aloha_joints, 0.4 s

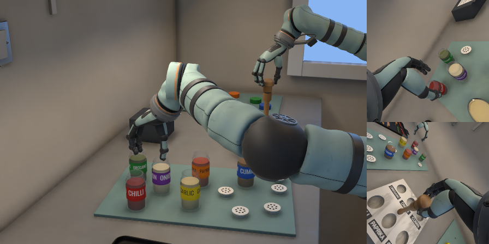R joints 97 71 -54 76 134 -92 7, 623 -256 197, 0 -1 -100, 64 77 -1, 33, tips 12 16 105, 20 61 106, 5 62 106. L joints 107 63 -79 76 101 -76 62, 697 240 138, 0 0 -100, -100 0 0, 55, tips 12 -5 104, 20 -73 106, 5 -73 105. Torso joints 155. Base. Camera 162 933 530, 51 -79 -35, -84 -54 -1
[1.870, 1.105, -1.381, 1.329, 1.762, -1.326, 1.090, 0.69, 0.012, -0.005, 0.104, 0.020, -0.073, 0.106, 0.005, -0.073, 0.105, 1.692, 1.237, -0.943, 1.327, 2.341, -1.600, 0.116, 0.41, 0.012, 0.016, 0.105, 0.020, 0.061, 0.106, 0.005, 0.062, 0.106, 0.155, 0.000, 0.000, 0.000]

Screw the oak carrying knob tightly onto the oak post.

[1.869, 1.103, -1.381, 1.326, 1.761, -1.324, 1.088, 0.68, 0.012, -0.005, 0.104, 0.020, -0.073, 0.105, 0.005, -0.074, 0.105, 1.878, 1.303, -1.207, 1.628, 1.874, -1.607, 1.289, 0.20, 0.015, 0.034, 0.101, 0.019, 0.054, 0.104, 0.005, 0.052, 0.102, 0.156, 0.000, 0.000, 0.000]
